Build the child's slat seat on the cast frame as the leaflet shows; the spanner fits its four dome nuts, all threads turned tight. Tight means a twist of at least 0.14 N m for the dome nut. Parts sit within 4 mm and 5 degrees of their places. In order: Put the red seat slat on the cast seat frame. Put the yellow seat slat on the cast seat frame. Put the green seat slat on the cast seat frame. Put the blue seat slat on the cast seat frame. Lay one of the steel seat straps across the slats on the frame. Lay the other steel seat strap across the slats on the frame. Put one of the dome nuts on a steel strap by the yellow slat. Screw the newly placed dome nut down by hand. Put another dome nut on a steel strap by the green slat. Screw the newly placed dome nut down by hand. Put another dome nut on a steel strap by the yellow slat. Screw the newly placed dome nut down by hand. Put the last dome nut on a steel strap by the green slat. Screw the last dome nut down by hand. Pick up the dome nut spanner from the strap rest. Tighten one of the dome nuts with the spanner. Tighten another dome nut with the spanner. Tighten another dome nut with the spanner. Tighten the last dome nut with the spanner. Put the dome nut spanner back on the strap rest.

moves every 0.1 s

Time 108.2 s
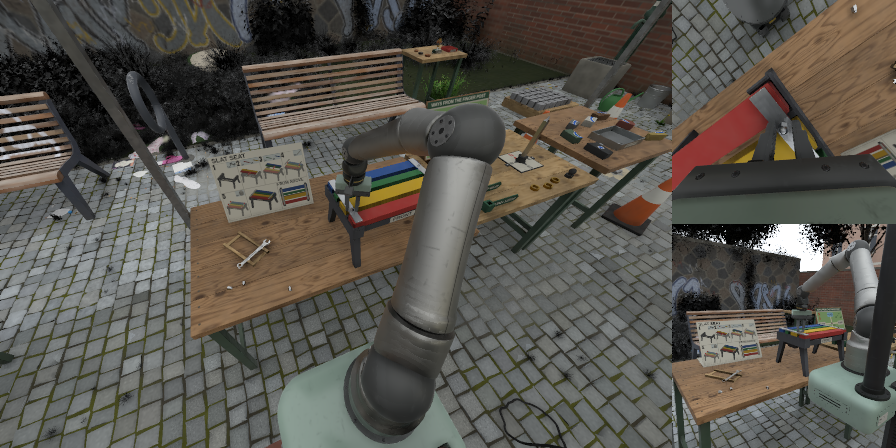C549 R517652402500600500400500503021e551547331

hold
R499500500500498500500
hold
R500500500500500500479
hold
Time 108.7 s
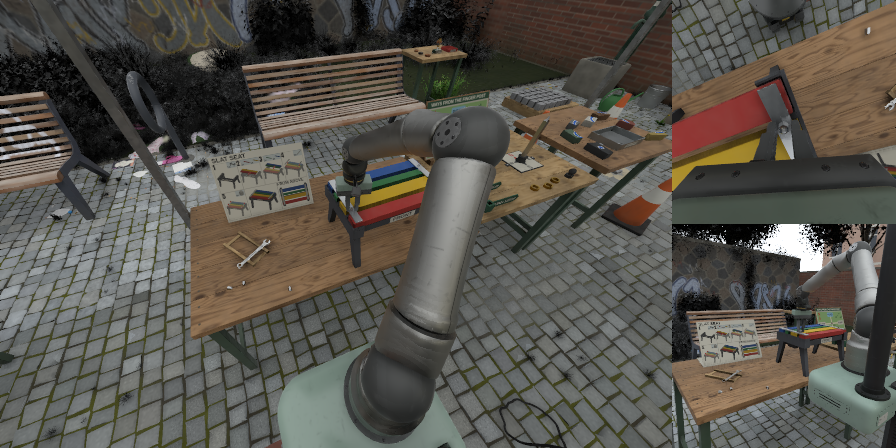C549 R517652402500600500401500490018e552548332

hold
hold
R500500500500502501500
R500501500500520501500
R500501500500542500500e489495498
R500501500500554500500
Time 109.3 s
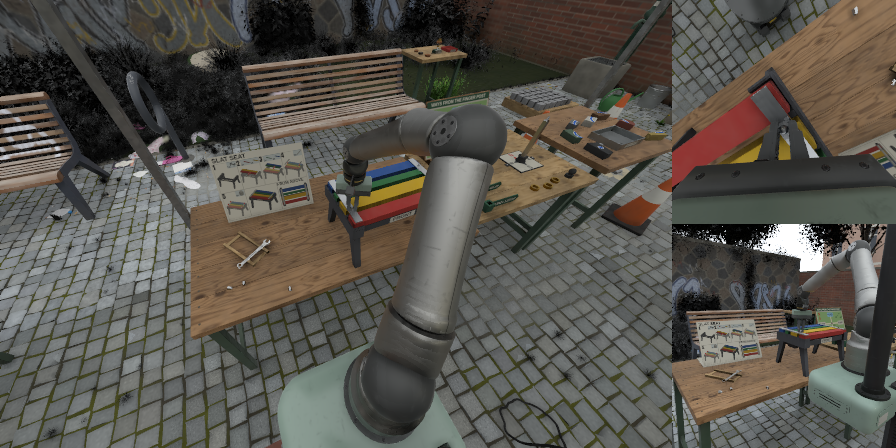C549 R517652402500600500401500511012e549547331

R500501500500557500500
R499501500500557499500
R499501500499557499500
R499501500500556500500
R499501500500556500500
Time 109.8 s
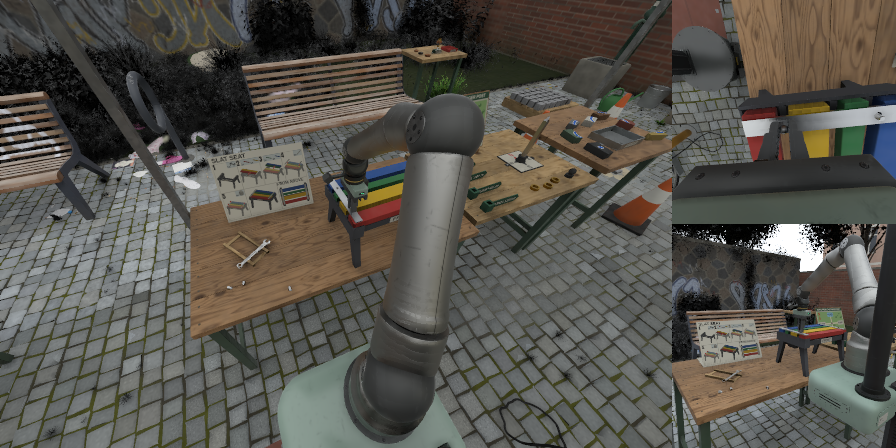C549 R517652402500600500473500596012e539543330

R499501500500557500500
R499501500500557500500
R499501500500557500500
R499501500500557500500
R499501501500557500500
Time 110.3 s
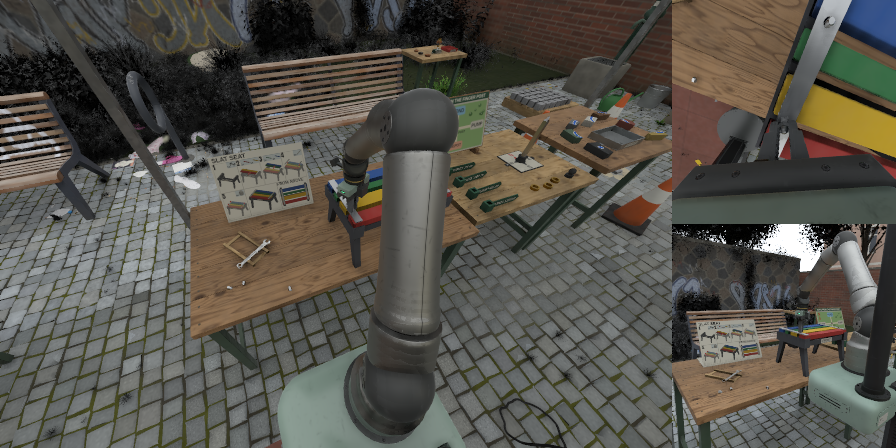C549 R517652402500600500573500569012e529541329

R499501501500557500500
R499501501500557500500
R499501501500557500500
R500501501500556500500
R500501501500556500500
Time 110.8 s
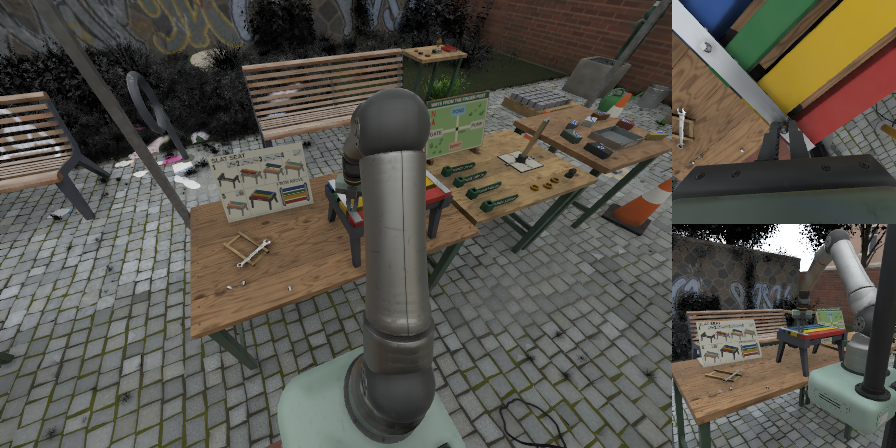C549 R517652402500600500595500468012e520541328

R500501501500557500500
R500501501500557500500
R500501501500557500500e487501499
R500501501500557500500
R500501500500557499500
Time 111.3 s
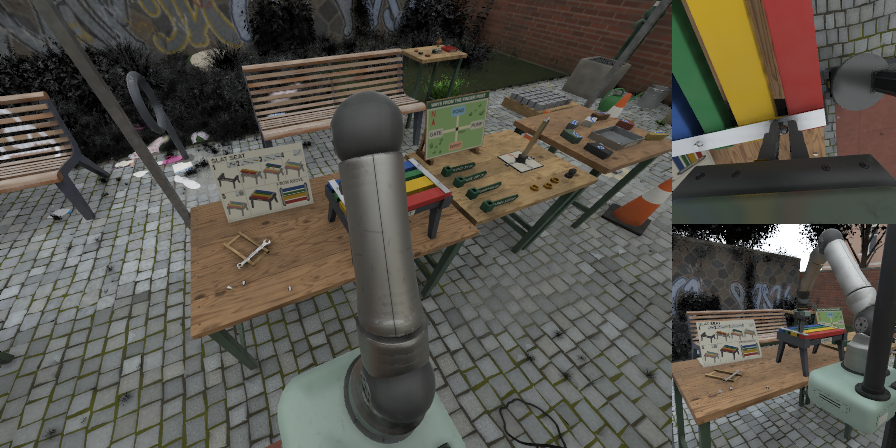C549 R517652402499600500516500401012e512542328

R500501500500557499500
R500501500500557500500
R500501500500557500500
R500501500500556499500
R500501500500555499500
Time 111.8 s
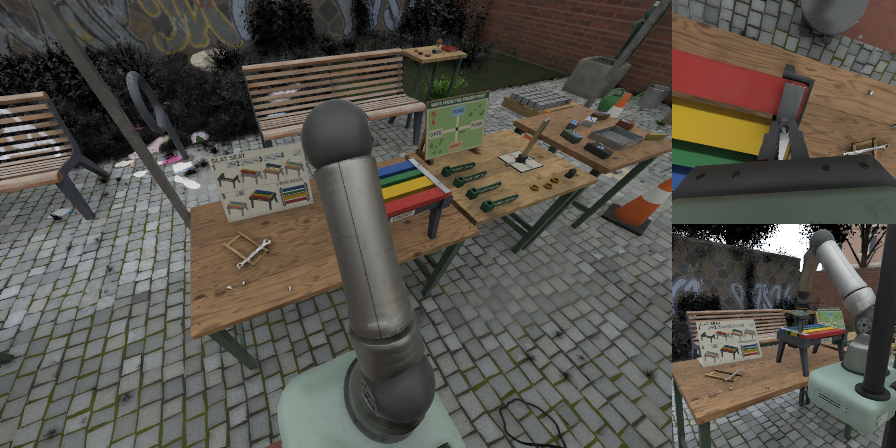C549 R517652402500600500427500432012e502544327

R500500500500538500500
hold
R500500500500502500500
hold
R500500500500500500510
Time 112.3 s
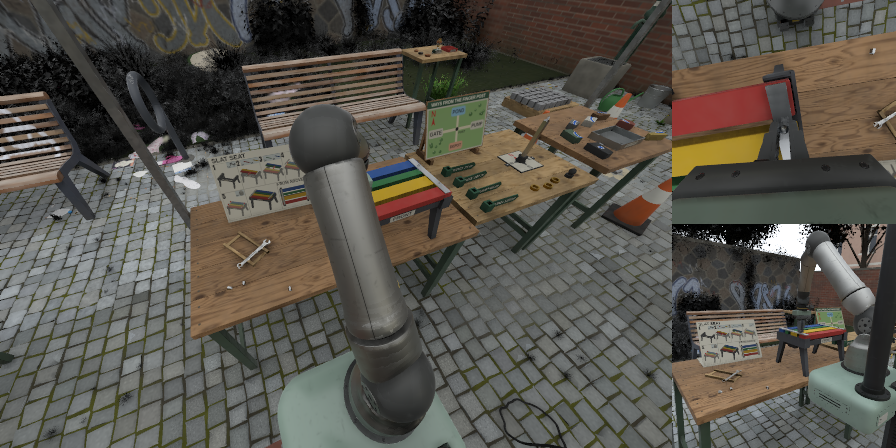C549 R517652402500600500405500470012e499545327

hold
hold
R500491500
R499480499
R489477491498501499500
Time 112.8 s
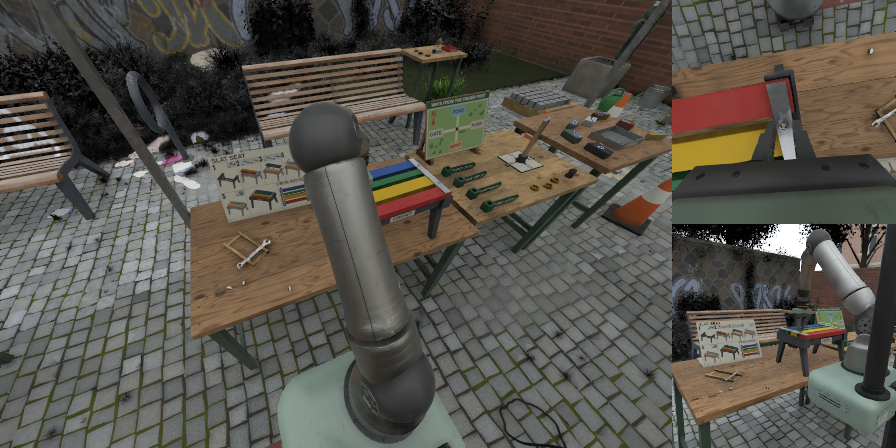C549 R517648402500600500405500470022e499543325

R476482482495502498507
R465499475493502498500
R461519471492502498500
R461531470491503497500
R462535471490503497500
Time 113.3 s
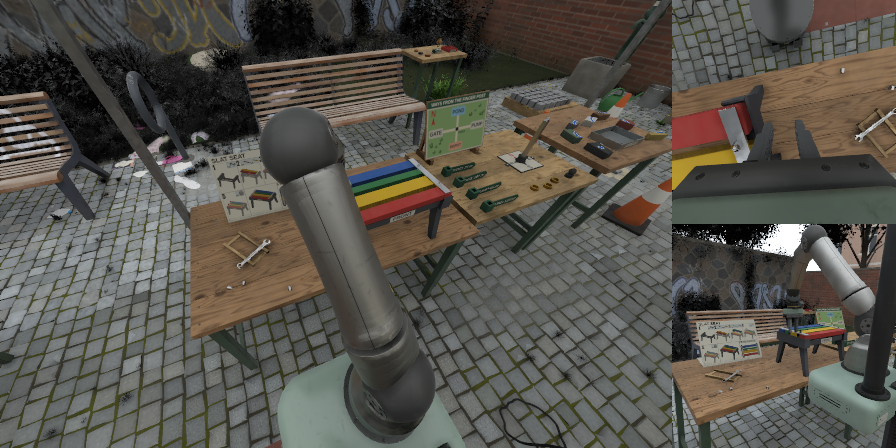C549 R499651388504599487403500474029e489544320

R465537472490504498500
R466539473490504498500
R466540474490503498500e470528507
R466541475490503498500e465534506
R468542475490504498500e465538504
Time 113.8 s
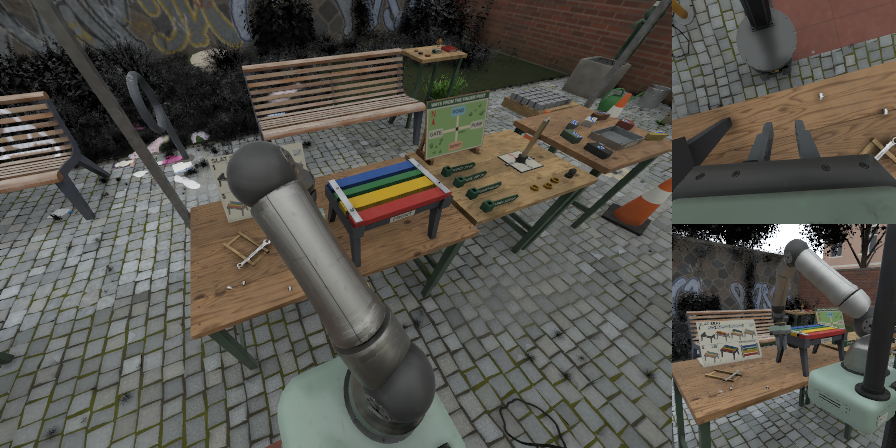C549 R480672373507595468402500480029e473558323

R469542476490504498500e471538505
R470543477490503499500e471542504
R471544478491503499500e474543504
R474544480493503499500e482538505
R478542483494502500500
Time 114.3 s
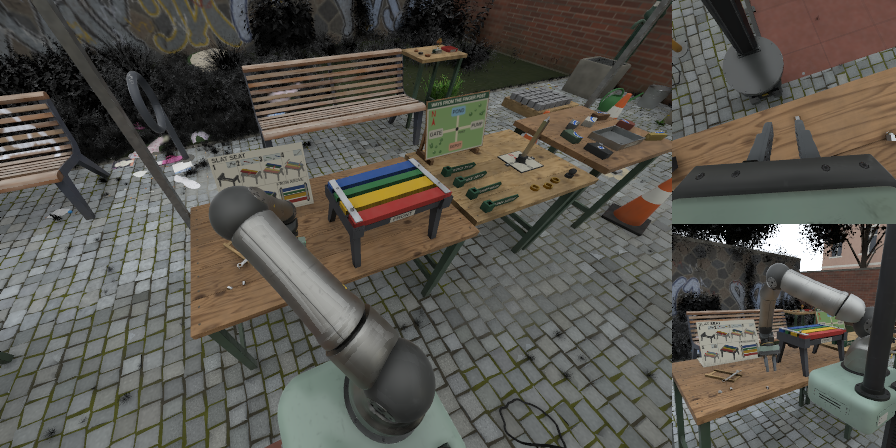C549 R464696361507587452401501487029e459581326

R485534489496502500500
R492524494497501500500
R497513498
R499505499
hold
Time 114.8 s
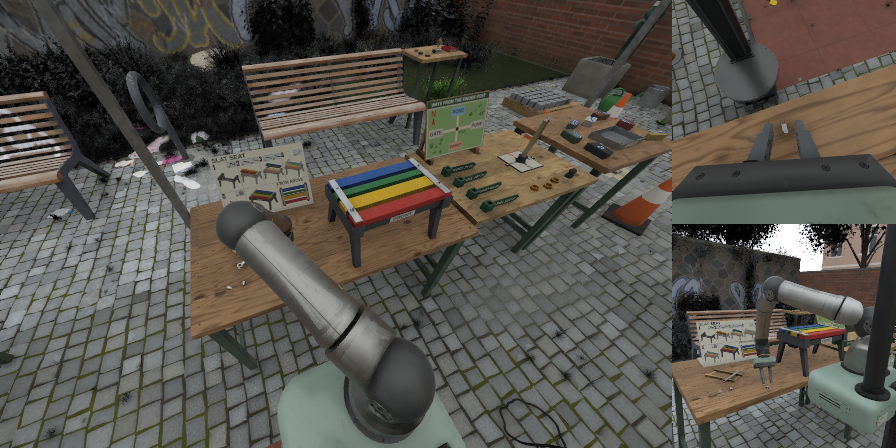C549 R459708357506585447401500488029e457590329

hold
R500505501500497500500
R500510500500493500500
R499511500500492500500
R500510500500492500500
